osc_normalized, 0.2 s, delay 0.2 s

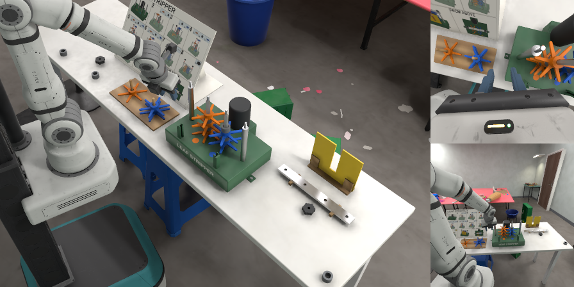R 395 -18 181, 31 19 -93, 53 -85 1, 35. Base. Camera -46 -1087 1252, 33 57 -75, 87 -49 1

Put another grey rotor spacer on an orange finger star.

[-0.110, 0.329, -0.098, -0.070, 0.071, 0.251, 0.16, 0.000, 0.000, 0.000]
